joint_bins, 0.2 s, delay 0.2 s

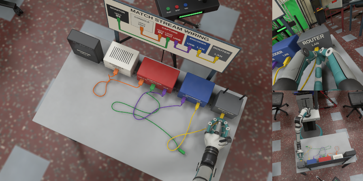R joints 22 58 96 150 54 -1, 798 -193 49, 98 4 -21, -19 -25 -95, 1, tips 0 -7 143, 9 -4 144, 7 6 143, -2 9 144, -11 -6 145. Torso joints 664. Base. Camera 383 51 1403, 27 13 -95, 43 -90 0

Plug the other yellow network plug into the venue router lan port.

128 128 128 128 127 128 28 128 128 128 128 128 128 128 128 128 128 128 128 128 128 128 128 128 128 128
